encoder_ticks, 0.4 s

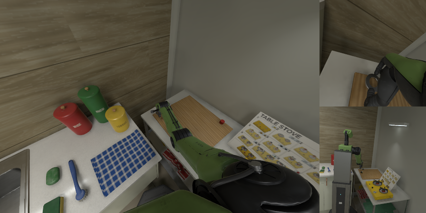R joints 37 3 45 -45 4, 678 -192 886, 0 0 -100, 100 -9 0, 25, tips 16 19 107, 16 74 107, 7 45 64, -10 42 57. Torso joints 861. Base. Head -18 48. Camera 125 -24 1615, 64 -21 -74, -31 -95 0
2467,2082,2563,1534,2094,25,16,19,107,16,74,107,7,45,64,-10,42,57,861,0,0,2048,1843,2594

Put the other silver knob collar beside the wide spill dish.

2466,2081,2573,1525,2094,9,16,23,106,17,70,106,7,45,64,-10,42,57,860,0,0,2048,1843,2594
